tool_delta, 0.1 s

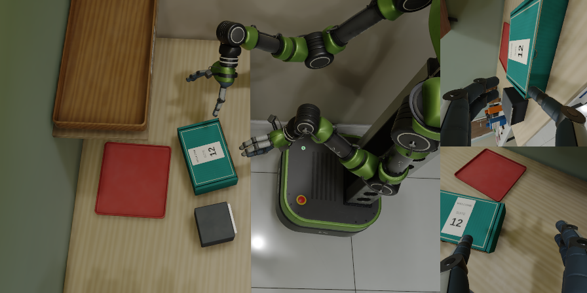R 30 1455 755, -53 79 -29, -56 -7 83, 126, tips 0 -75 146, 12 74 147, -12 74 147. L 179 1486 564, -87 42 -26, 40 91 12, 45, tips 0 32 146, 12 -31 147, -12 -31 147. Base. Camera 2468, 5 93 36, 100 -6 0

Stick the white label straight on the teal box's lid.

done
